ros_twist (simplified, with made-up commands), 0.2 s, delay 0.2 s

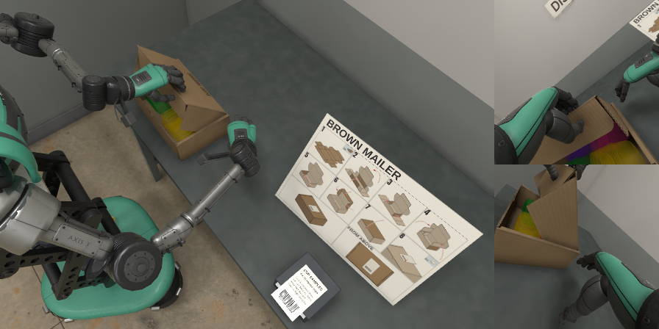R 532 -190 897, 15 23 -96, 51 81 27, 96, tips 15 -12 123, 21 104 125, 4 106 125, -13 107 121, -28 105 102. L 444 -35 1027, 47 2 -88, -88 0 -47, 19, tips 16 -37 121, 21 -71 125, 4 -71 124, -12 -76 121, -27 -77 109. Base. Camera 198 -655 1794, 31 38 -87, 79 -61 2

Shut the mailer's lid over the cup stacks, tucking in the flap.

right_twist: {linear: {x: 0.054, y: 0.104, z: -0.043}, angular: {x: -0.05, y: 0.07, z: 0.27}}
right_gripper: {position: 0.096}
right_thumb: {thumb_x: 0.000, thumb_y: 0.000, thumb_z: 0.000}
right_index: {index_x: 0.000, index_y: 0.000, index_z: 0.000}
right_middle: {middle_x: 0.000, middle_y: 0.000, middle_z: 0.000}
right_ring: {ring_x: 0.000, ring_y: 0.000, ring_z: 0.000}
right_little: {little_x: 0.000, little_y: 0.000, little_z: 0.000}
left_twist: {linear: {x: 0.000, y: 0.000, z: 0.000}, angular: {x: 0.00, y: 0.00, z: 0.00}}
left_gripper: {position: 0.030}
left_thumb: {thumb_x: 0.001, thumb_y: 0.009, thumb_z: 0.004}
left_index: {index_x: 0.000, index_y: -0.008, index_z: 0.002}
left_middle: {middle_x: -0.001, middle_y: -0.007, middle_z: 0.003}
left_ring: {ring_x: 0.000, ring_y: 0.000, ring_z: 0.000}
left_little: {little_x: 0.000, little_y: 0.005, little_z: 0.000}
cmd_vel: {linear: {x: 0.000, y: 0.000}, angular: {z: 0.00}}
